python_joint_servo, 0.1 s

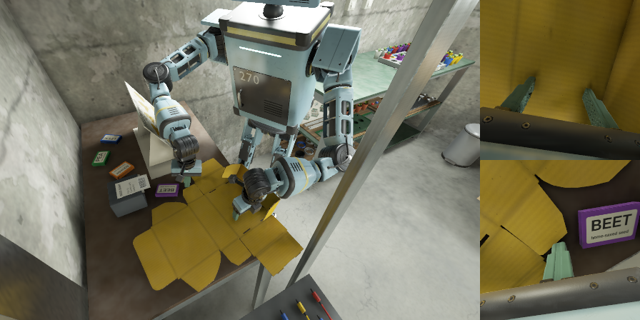R joints 89 17 -108 79 74 -71 28, 487 -102 17, 6 -12 -99, 65 -75 13, 0. L joints 51 27 -47 85 57 -92 -72, 467 168 17, -8 -20 -98, -93 36 0, 78. Torso joints 495. Base. Camera 870 388 719, -62 -38 -69, -54 84 2
right.servo_j([1.560, 0.289, -1.893, 1.381, 1.299, -1.247, 0.495])
right.gripper.move(0.000)
left.servo_j([0.894, 0.475, -0.828, 1.491, 0.988, -1.601, -1.254])
left.gripper.move(0.078)
torso.move(0.495)
base.move(0.000, 0.000, 0.000)

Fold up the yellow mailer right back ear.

right.servo_j([1.578, 0.285, -1.881, 1.395, 1.303, -1.258, 0.500])
left.servo_j([0.882, 0.473, -0.834, 1.473, 0.982, -1.579, -1.268])
